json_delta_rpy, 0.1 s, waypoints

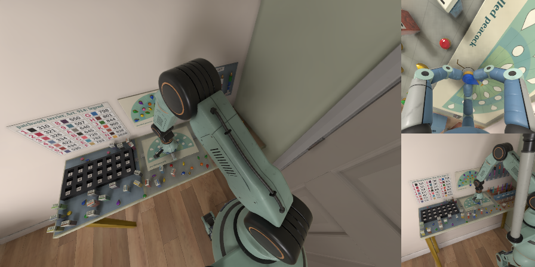R 447 178 819, 0 0 -100, 100 4 0, 21, tips 0 -19 132, 17 10 131, -16 9 132. Base. Camera 38 180 1532, 54 -25 -81, -42 -91 0

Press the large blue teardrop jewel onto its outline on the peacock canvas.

{"arm": {"position": {"x": 0.3, "y": 0.8, "z": -13.6}, "rotation": {"roll": 0.0, "pitch": 0.0, "yaw": 0.5}, "grip": 0.05, "thumb": {"thumb_x": 0.0, "thumb_y": 2.0, "thumb_z": -0.3}, "index": {"index_x": -3.0, "index_y": -1.7, "index_z": -1.9}, "middle": {"middle_x": 3.3, "middle_y": -1.5, "middle_z": -1.6}}, "base": {"forward": -0.2, "left": -0.1, "turn_left": 0.0}}
